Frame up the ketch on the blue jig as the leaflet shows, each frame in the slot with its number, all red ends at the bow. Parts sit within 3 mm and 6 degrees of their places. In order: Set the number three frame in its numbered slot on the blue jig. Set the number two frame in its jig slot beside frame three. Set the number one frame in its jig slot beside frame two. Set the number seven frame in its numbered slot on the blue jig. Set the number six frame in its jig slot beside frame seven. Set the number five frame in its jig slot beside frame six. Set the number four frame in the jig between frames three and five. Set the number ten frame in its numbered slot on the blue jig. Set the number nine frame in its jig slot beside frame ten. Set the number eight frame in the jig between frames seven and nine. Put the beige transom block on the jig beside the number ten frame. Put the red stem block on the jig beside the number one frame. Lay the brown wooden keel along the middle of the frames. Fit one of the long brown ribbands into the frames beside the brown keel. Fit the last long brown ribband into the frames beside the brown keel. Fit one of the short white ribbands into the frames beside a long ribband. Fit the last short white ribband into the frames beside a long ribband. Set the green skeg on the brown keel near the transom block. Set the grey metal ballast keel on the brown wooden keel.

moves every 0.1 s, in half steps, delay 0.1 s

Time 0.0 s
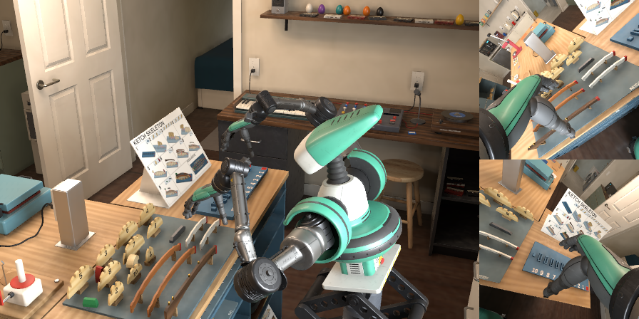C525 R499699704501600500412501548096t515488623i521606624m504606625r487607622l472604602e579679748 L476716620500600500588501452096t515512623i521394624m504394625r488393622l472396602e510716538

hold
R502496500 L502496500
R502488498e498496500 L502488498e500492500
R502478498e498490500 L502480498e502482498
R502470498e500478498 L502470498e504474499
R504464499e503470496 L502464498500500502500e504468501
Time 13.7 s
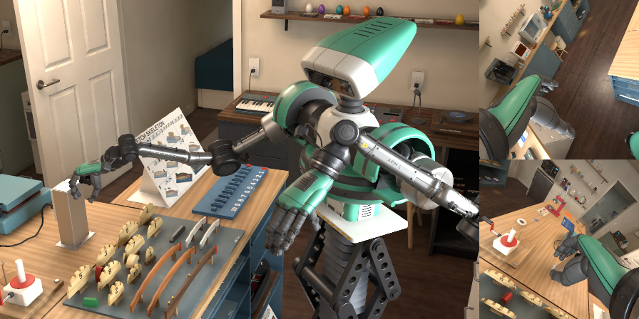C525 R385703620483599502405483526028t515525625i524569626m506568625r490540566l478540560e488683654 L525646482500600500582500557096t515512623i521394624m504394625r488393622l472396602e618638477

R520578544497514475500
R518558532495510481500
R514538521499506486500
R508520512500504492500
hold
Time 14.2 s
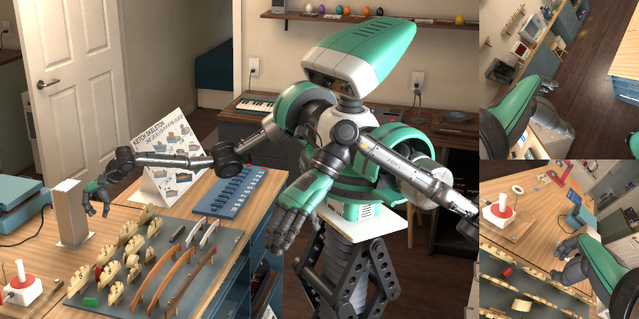C525 R390718628500600500406500535028t515525625i524569626m506568625r490540566l478540560e490685654 L525646482500600500582500557096t515512623i521394624m504394625r488393622l472396602e618638477

hold
hold
hold
R500514500
R500534500
R502558500500498500500
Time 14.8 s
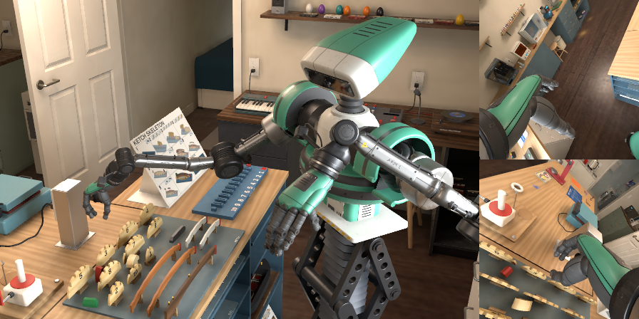C525 R390721628500600500406500535028t515525625i524569626m506568625r490540566l478540560e490686654 L525646482500600500582500557096t515512623i521394624m504394625r488393622l472396602e618638477

R500574500
R500578498
R500572498
R500550500
R500528500
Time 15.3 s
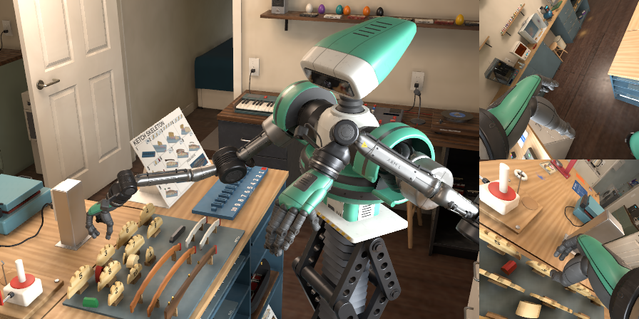C525 R390740628500600500406500534028t515525625i524569626m506568625r490540566l478540560e492689652 L525646482500600500582500557096t515512623i521394624m504394625r488393622l472396602e618638477

R502512500
R502506500
hold
hold
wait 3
R502508498t500505500i500494500m500495500
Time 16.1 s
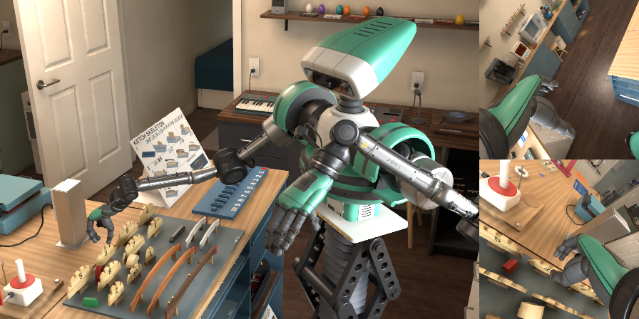C525 R390742627500600500406500534028t515525625i524569626m506568625r490540566l478540560e493689652 L525646482500600500582500557096t515512623i521394624m504394625r488393622l472396602e618638477

R504520499500500502500
R504534499t500505500i500494500m500495500
R502540498t500505500i500494500m500495500
R500532500t500504500i500494500m500495500
R500520500t500505500i500493500m500495500
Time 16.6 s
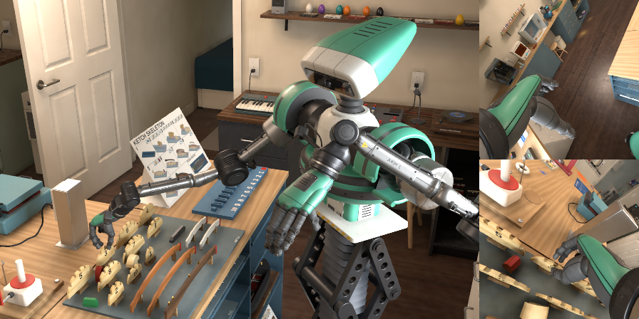C525 R391749627499600500406499534013t515532625i524560626m506561626r490540566l478540560e493690650 L525646482500600500582500557096t515512623i521394624m504394625r488393622l472396602e618638477

R500510500t500505500i500493500m500495500
Rt500505500i500493500m500494500
Ri500496499m500494500
Rt500503499i499496499m500499499
Rt500508497i498495498m500499498r500500499l501500499
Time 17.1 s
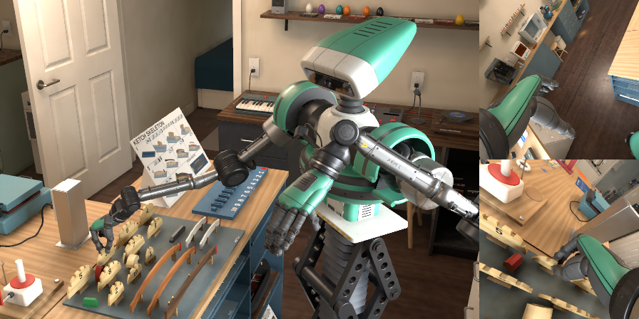C525 R391751627499600500406499534003t515535625i525553626m507554626r490540566l478540560e493690650 L525646482500600500582500557096t515512623i521394624m504394625r488393622l472396602e618638477

Rt501513495i498493497m499497497r500500497l501500497
Rt501513496m499496498
R500496500i498492497r500500497l501500497
R500486500r500500497
R500472500l500500498
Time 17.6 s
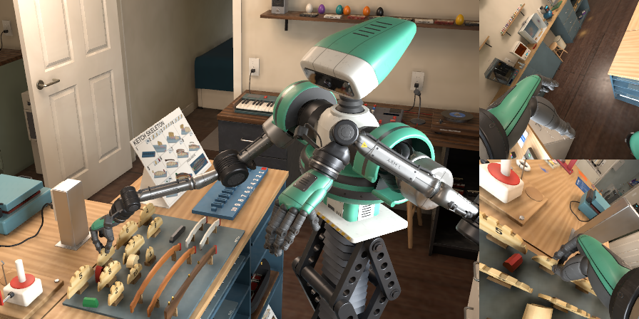C525 R391751627499600500406499534001t515537624i525553626m506554625r490540563l479540557e493690650 L525646482500600500582500557096t515512623i521394624m504394625r488393622l472396602e618638477

R502456502r500500497l500500498
R507444507
R520438526500508500500t502512496m500495498r500501497l500501498
R534440549500514500500
R550458568500520498500r500501498l500501498
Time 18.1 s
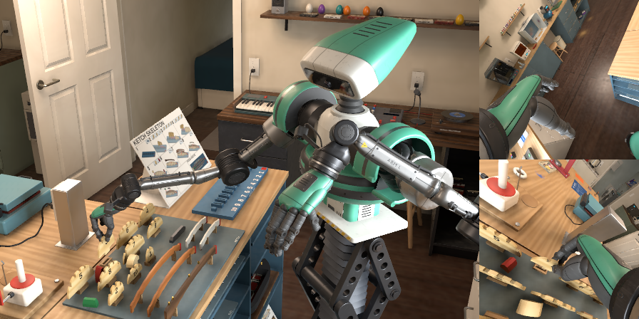C525 R393737631499600500407499537001t515537624i524552626m506555625r490540559l478540554e496692658 L525646482500600500582500557096t515512623i521394624m504394625r488393622l472396602e618638477

R560480582500524498500
R565496589500526498500
R565500589500526498500r500501499l500501499e551514565
R563502589500528500500
R563504589500528500500
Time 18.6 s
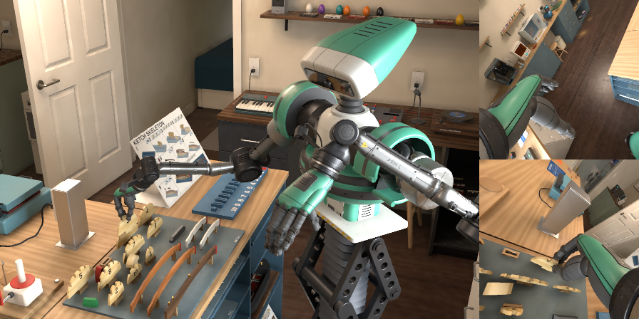C525 R409733653499600500418499557001t515537624i524553626m506555625r490541557l478542552e510697674 L525646482500600500582500557096t515512623i521394624m504394625r488393622l472396602e618638477

R565504589500526498500r499502499
R565502589500526498500
R565502589500526498500
R564504591500528498500
R564504591500528498500e556498535
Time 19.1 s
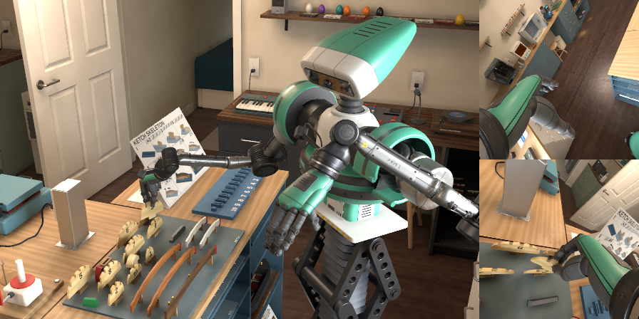C525 R427734677499600500434500575001t515537624i524553626m506555625r489543556l478542551e526699686 L525646482500600500582500557096t515512623i521394624m504394625r488393622l472396602e618638477

R565502589500526498500e557496531
R563502589500526500500e557498523
R563502587502526500500e556498517
R565504588502526498500e553498512
R565502588500526498500e549498509
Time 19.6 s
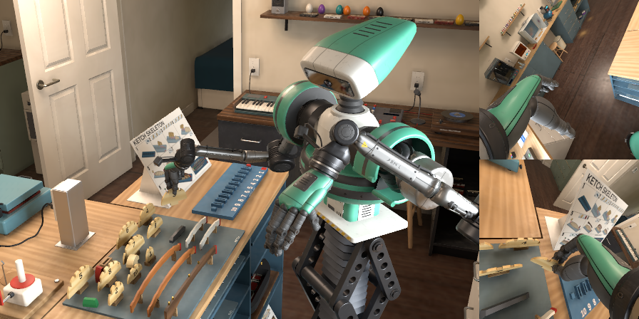C525 R444734700499600500454499589001t515537624i524553626m506555625r489543556l478542551e541698692 L525646482500600500582500557096t515512623i521394624m504394625r488393622l472396602e618638477

R565502588500526498500e548498507
R563502587500526500500e544498504
R563502587500526500500e540496503
R563502587500526498500e534494502
R563502587502526498500e530494502
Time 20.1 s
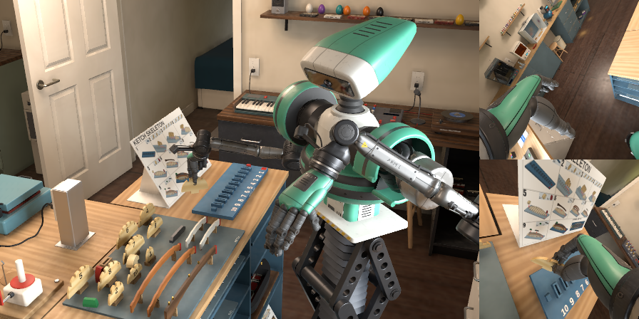C525 R461735724499600499477500597001t515537624i524553626m506555625r489543556l478542551e553697693 L525646482500600500582500557096t515512623i521394624m504394625r488393622l472396602e618638477

R563502587502526500500e526494503
R563502587500526500500e524496504
R563502587500526498500e517494505
R563502585500526498500e513492507
R563500587502526500500t503512496e509490508
